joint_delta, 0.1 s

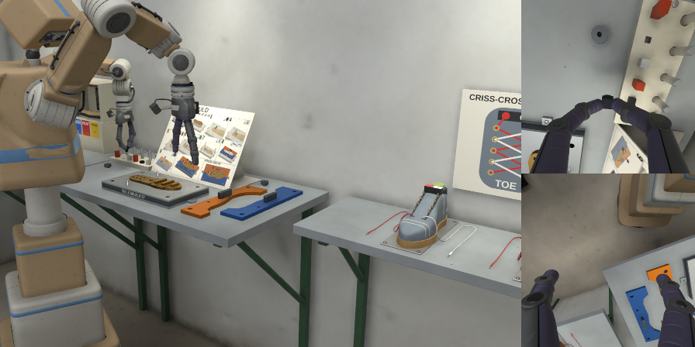R joints -19 145 28 120 -56 40 66, 327 -344 255, 0 0 -100, 0 100 0, 126, tips 0 -74 146, 0 74 147. L joints 114 61 -121 92 -78 9 -24, 378 476 101, 1 2 -100, 80 60 2, 9, tips 0 12 145, 0 -13 145. Torso joints 528. Base. Camera -139 -1639 593, 45 85 -28, 88 -47 0

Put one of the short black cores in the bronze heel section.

R499499500502501497501500 L513464491598522507620491t500477488i500534481 T501 B500500500
